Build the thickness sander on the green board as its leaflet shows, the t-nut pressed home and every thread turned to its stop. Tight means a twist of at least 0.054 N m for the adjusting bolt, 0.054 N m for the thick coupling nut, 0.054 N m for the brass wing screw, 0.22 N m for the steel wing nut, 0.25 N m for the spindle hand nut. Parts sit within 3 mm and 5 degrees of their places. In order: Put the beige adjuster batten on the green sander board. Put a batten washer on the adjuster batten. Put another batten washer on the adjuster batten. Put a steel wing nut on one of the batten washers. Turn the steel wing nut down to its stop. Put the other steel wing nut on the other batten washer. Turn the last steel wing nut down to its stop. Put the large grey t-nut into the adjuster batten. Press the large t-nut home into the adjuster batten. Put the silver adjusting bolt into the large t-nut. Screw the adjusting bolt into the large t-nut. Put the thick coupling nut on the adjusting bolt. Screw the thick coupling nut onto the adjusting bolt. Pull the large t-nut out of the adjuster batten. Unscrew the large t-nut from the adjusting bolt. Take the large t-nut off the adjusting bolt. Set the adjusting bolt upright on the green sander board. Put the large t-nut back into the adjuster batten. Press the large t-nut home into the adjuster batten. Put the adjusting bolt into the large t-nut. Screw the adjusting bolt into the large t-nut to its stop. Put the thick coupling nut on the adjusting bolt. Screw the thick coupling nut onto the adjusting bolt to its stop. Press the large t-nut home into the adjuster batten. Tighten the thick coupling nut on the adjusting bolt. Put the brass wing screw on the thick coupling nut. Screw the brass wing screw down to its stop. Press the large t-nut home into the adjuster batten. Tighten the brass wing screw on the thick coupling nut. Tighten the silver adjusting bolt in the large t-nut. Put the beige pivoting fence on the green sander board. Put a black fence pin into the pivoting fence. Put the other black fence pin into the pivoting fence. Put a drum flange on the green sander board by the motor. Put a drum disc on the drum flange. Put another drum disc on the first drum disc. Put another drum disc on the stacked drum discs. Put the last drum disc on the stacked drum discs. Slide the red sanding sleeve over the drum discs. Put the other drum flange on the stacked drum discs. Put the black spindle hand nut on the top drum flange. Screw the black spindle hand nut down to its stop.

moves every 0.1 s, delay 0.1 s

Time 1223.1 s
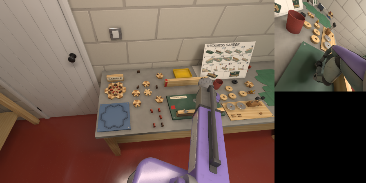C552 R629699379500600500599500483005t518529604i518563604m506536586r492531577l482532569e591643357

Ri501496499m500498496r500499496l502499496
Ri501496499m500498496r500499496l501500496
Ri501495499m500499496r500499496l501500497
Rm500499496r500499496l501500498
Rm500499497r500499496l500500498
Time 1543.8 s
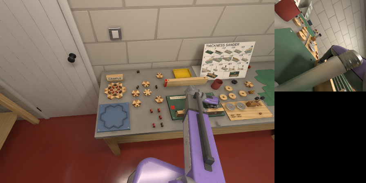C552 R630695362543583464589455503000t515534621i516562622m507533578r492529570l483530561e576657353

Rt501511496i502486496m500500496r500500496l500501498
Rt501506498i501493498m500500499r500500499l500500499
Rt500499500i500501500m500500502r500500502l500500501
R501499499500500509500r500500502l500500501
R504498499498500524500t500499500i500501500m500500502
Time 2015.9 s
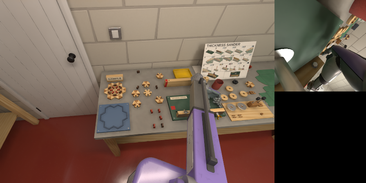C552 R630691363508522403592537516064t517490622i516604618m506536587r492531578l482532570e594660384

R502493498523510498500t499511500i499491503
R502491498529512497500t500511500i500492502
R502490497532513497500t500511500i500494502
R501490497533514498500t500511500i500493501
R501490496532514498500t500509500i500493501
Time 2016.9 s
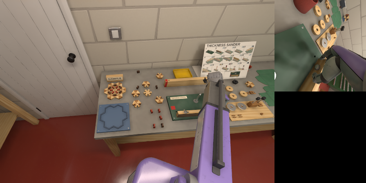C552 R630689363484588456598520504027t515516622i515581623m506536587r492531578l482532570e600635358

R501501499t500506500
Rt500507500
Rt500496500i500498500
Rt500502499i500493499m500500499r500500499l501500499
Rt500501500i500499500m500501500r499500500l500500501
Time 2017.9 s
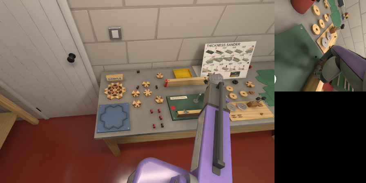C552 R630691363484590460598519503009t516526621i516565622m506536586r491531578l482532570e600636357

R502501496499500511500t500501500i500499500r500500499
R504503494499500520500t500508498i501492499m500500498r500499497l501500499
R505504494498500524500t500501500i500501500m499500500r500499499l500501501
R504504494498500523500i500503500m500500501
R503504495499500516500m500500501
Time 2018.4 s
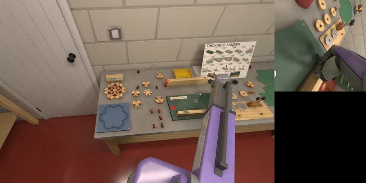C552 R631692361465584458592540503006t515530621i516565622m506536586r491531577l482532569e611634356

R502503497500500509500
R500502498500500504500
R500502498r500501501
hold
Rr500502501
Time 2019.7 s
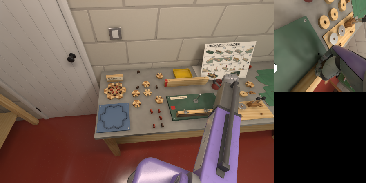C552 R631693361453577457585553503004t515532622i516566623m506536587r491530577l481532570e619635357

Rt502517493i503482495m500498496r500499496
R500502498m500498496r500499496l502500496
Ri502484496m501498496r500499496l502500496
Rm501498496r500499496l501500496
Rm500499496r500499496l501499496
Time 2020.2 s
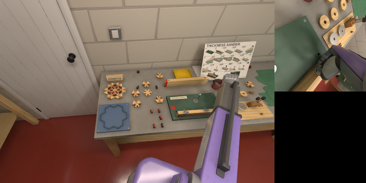C552 R631693361452577457584554503000t516536620i516563622m506534582r492529572l483532565e619635357

Rm500499496r500499496l501500496
Rm500499496r500500496l501500496
R498501498501500494500m500499496
R497500498501500484500t501514495m500499496r500500497l500500498
R495499498502500476500
R494500498502500473500m500500497r499501498
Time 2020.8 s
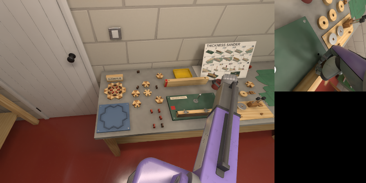C552 R631693361459581458588547503000t516536620i516562622m507532574r492528566l483531558e615635356

R495501498502500478500t501509497i502490498m500501498l501500500
R497501498501500487500t500502499i500497499m500501500l501500502
Rt501500500i501497499m500501503r500501502l501500504
Ri500498499m500501505r500501503l501500505
Rm500501505r500501504l500500505
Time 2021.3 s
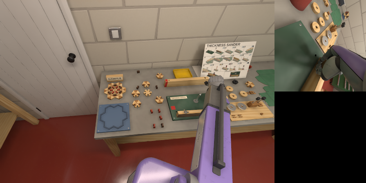C552 R631692361484590460598519503000t514537620i516562622m507532573r492529566l483531558e601637354

R500502498500500500500m500501503r500500501l500500502
R500502498500500502500t500501500i500499500m500500499r500500499l500500499
R500502499500500504500t500499500i501500500m500499497r500499497l500500498
R500502500500500504500i500501500m500499497l500500498
R501502500500500504500t500499500
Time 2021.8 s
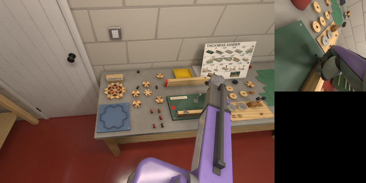C552 R631693361481590460597522504000t514536620i516563622m507533576r492529569l483531560e602636354

Rt500499500i499501500r500500499
Rt500497500i499503500
R500500499500500500500t501492501i500508501m500501503r500501503l500500502
Rt501489502m500500505l500501504
R500499499t501492502i500504500m500500506l500501508
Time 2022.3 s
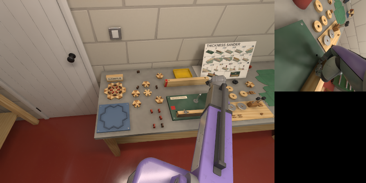C552 R631693361478589459597526503004t514531620i515567623m507533575r492529568l482531560e604636355

Rt500497501m500500506r499502507l500501505
R500499499500500503500t500502501i499497500m500501503r499502507
R501500499499500509500t500503500m499501503r499500504l500501502
R503500499499500513500i500498500m499501502r500500503l500501505
R503500499499500515500m500501503
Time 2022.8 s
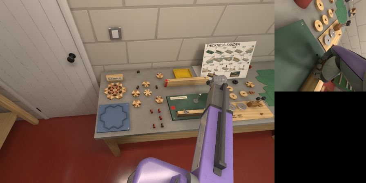C552 R630693361473587459595531503011t515525622i515569623m507533582r491531576l482532566e606636355

R503500498499500515500m500501502l500500503
R503500498499500515500m500501502
R502500498499500512500m500502502
Rr499501500
hold
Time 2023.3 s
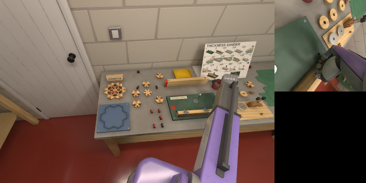C552 R631693361454578457585552503010t515527622i516569623m506535586r492530577l482532570e618635357

Rr499502501
hold
Rr499503501
Ri499499499
Rr499503502
Rr499503503
Ri499498500
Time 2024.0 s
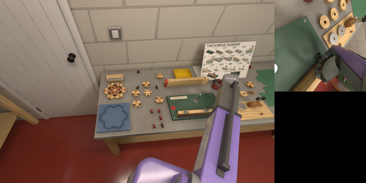C552 R631693361453577457585553503011t515527622i515570623m507536587r492530576l481532570e619635357

Rr499503504
hold
Rr499504504
Ri499499500
Rr499504504
R501503498501500494500
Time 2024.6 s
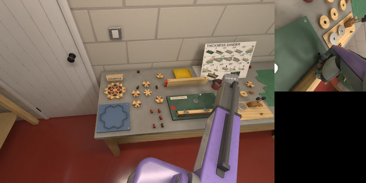C552 R631692361453577457585553503011t515527622i515569623m507536587r491531577l481532570e619635357

R499503498502500480500
R496502498502500469500
R494501498503500464500i499501500r500501502
R495500498503500465500i499502500r500498498
R495500498503500469500r501497497
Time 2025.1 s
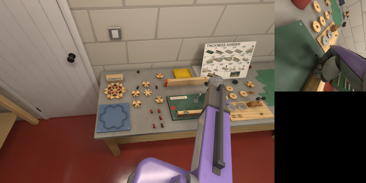C552 R631694360489591460599514503010t515527622i515567623m507536587r491535581l482532571e601638354

R497499498502500477500
R498499498i499502500
R500499498500500496500i499503499
hold
hold
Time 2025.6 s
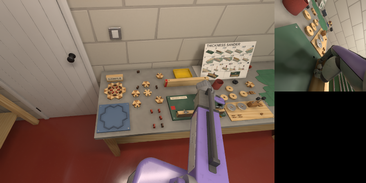C552 R631694360513592462599488504010t515527622i515567623m507536587r492532578l482532570e588644352

hold
Rt500503500i500497499
Rt500504500i501495499
Rt500504500i501496499
R500500498t500504500i500501500
Rt500504500
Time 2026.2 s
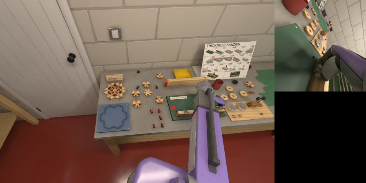C552 R631694360513592462599487504004t516531622i516564622m507536587r492532578l482532570e588644352

Ri499503501
Rt499504500i499507501
Rt500505498i500501500m500500499r500499499
Rt501511495i501493498m500498496r500499496l501499497
Rt502517493i502485496m500498496l502499496
Rm500498496r500499496
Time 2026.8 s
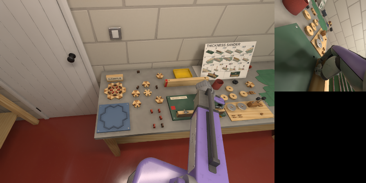C552 R630694360513591462599487504001t516534621i516565622m507536586r492531578l482532570e587645352

Rm500498496r500499496l502500496
Rm500498496r500499496l501499496
Rm500499496r500499496l501499496
Ri501490498m500499496r500499496l501499496
R500499499501500496500m500499496r500499496l501500497
R499499499501500490500m500499496r500499496l501500497
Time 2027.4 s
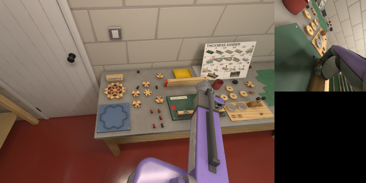C552 R630694360513591462599487503000t516535621i516562622m507533578r492529571l484530562e587645352

R498499499501500485500m500499496r500499496l500500498
R498499499501500482500
R499500499502500482500t501513495i502491498m500500497r500500496l500501499
R499500499502500483500t501515494i502489497l500501499
R499500498501500485500m500501498
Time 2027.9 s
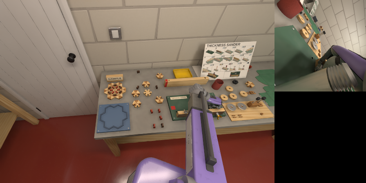C552 R630694360534587463593464503000t515535621i516562622m507531573r492528566l483530558e579652351

R499501499501500485500t502515494i501490497m500501498r500500497
R500500498501500488500
hold
R501499498500500498500
hold
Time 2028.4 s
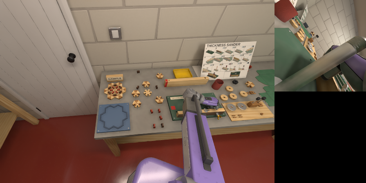C552 R630694360551578465584446502000t515536621i517562622m507533570r492528564l483531556e574660351

hold
hold
R502499498500500504500t501507498i500494499r500500499
R503498498499500509500t499500500i500501500r500500501
R503498499499500509500t500499500r499500500
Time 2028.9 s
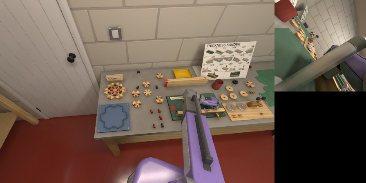C552 R630694360550579465585447502000t515536621i517563622m507533570r492528564l483531556e574660351

R502499499500500507500r500500499
R502499499500500506500t500500499i500501500r500500499
R502499499500500505500t500499499i500502500
R501499500500500503500t500495500i500505501m500500501r500500501
Rt500489501i499509501m500502505r499501505l500500502
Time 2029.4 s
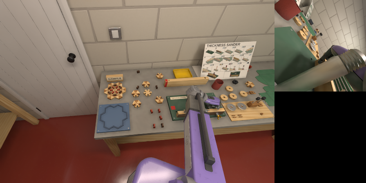C552 R630694360540584464591458503001t515533621i517564622m507533570r492528564l483531557e577655351

Rt500488501i499508500m500501510r499501505l500500509
Rt500493501m500500509r499503507l500500506
Ri499502500m500502509r500502507l500501509
R501499499499500505500r500501507l500501506
R503498500499500513500i499500500m499503504l500501506
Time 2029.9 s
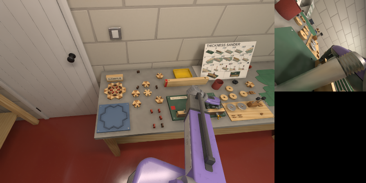C552 R630694361539585464591459503017t515522622i516574623m507534581r492531573l483531564e578654351

R504498500498500519500m499501503l500501502
R504498500498500521500l500501502
R503498500499500517500m500500502
hold
Rl500500501
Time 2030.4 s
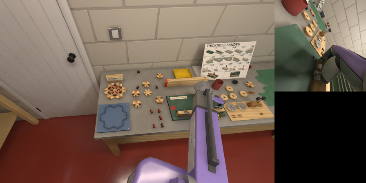C552 R631694361515591462599485504018t515522622i515574623m506536586r492531578l482532570e587645353

hold
R500500499
hold
hold
hold
R502497500499500514500t500503500i500498500
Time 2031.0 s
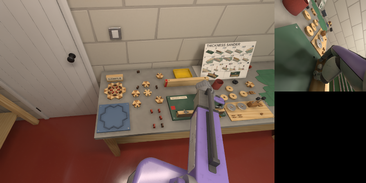C552 R631694361513591462599487504018t515522622i515574623m506536587r492531578l482532570e587645352

R504496500498500528500t500505500i500497500
R506496500497500536500i500497500
R506499500497500537500i500498500
R506500499498500533500i500498500
R505500498498500528500i500501500
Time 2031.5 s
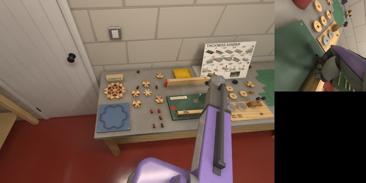C552 R631693361475587459596529503012t515526622i515571623m506536587r492531578l482532570e605636355

R503499498499500517500t501507498i501495499m500500498r500500498l501500499
Rt500501500i500499500m500500501r499501500l500500501
Rt500502499m500500501l500501501
Rt500507498i500494499m500499498r499501498l501500499
Rt502515495i502486497m500498496r500499496l502499496
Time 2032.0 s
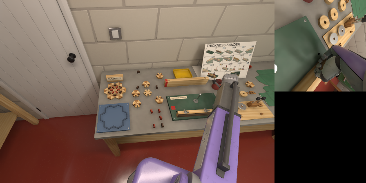C552 R631693361453577457585553503008t515529621i515569623m506536587r492530577l482532570e618635357

Rt502514496i502485497m500498496r500499496l502499496
Rm500498496r500499496l502500496
Rt500509497m500498496r500499496l502500496
Rt500506498i501493498m500499496r500499496l501500496
Rt499503499i500496499m501499496r500499496l501500496
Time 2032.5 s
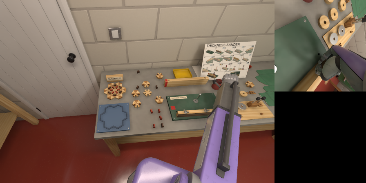C552 R631693361453577457585553503000t516536620i516563622m506533580r492528571l483531563e618635357

Rt499500500i500499500m501499496r500499496l500500497
Rt500504499i500495499m500499496r500500497
Rt501511496i502488497m500499496
R500500498499501499500t501512496m500500497r500501498l501500499
Rt501512496i502488497m500500497r500501498
R500500498500500500500m500500497r500500497l501500499
Ri501488497m500500497r499500497
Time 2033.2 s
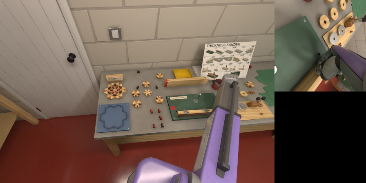C552 R631693361453577457585553501000t517538619i517562622m507532573r492528566l483531558e618635357

Ri501488497l500500499
hold
Rt500511496i502488497r500501498
hold
Rt500515495i502485495
hold
Rt500516494i501485495
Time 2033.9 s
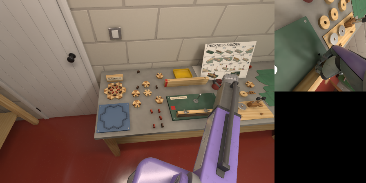C552 R631693361453577457585553502000t518539620i517559622m507532570r492529564l483531556e619635357

hold
R500500496
R500500496500500499500
R500499496500500493500
R499499496501500487500
R498499495501500483500
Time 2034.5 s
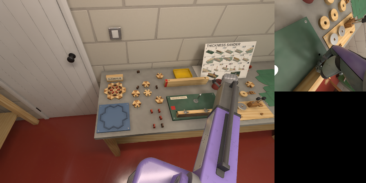C552 R631693361455579458586551502000t516541620i517556621m507532570r492529564l483531556e617635357

R498498495501500483500
R498498496501500482500
R498497496501500483500
R498497496501500484500
R499498496501500487500
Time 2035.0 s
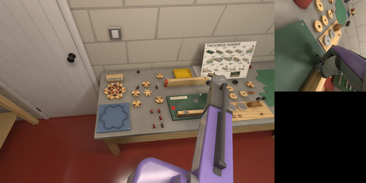C552 R630693361479589459597524503000t518543620i517554620m507532570r492529564l483531556e603637354

R499498496500500492500
R500498496500500496500
hold
hold
hold
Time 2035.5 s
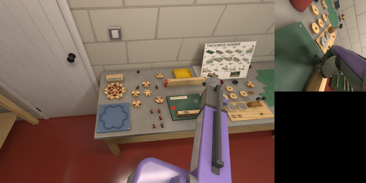C552 R630694361490591460599512504000t518543620i517554621m507532570r492529564l483531556e597638353

R502498496499501505500t499509496i502492497m500501501r499500500l500500502
R503498496499501509500t498499499i500501500m500501507r499501506l501499505
R503498496499500509500t497488502i499511502m499504511r499502512l501500509
R502498497499500507500t496484502i497515503m499503514l500502512
R501499497499500506500t496483503i497517503m499503510r500501506
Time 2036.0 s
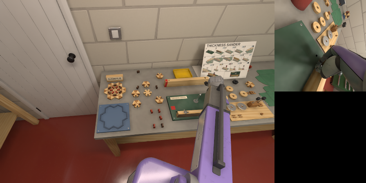C552 R631693361482590460598521504000t519541620i518554620m507534577r492529570l483530561e601637354

R502499498500500504500t497489501i496518502r500501503
R502499497500500503500t499497500i496518501r500501502
Rt500501500i498509500l500500502
Ri500501500
Ri500499500l500500501
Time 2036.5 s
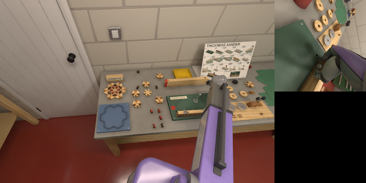C552 R631693361476588459596528504014t515525622i514572623m506537587r491532578l482532570e605636355

Ri500498500
Ri500498500
R500500500i500497500
hold
hold
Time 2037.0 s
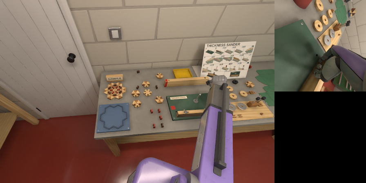C552 R631693361476588459596528504012t515526622i515570623m506537587r491532578l482532571e605636355

hold
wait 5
R502499499499500508500
R503500499499500516500
R504500499499500519500
R503500498499500517500
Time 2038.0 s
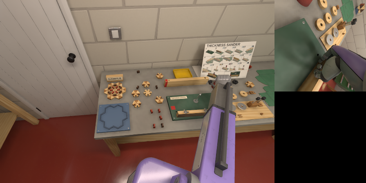C552 R631693361464584458591541503011t515526622i515569623m506537587r491532578l482532571e610635356

R502499498499500510500
hold
R500501499500500501500
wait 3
Rr499501501
hold
hold
R500503498t500504500i500495500
R500504498t500506500i501493499
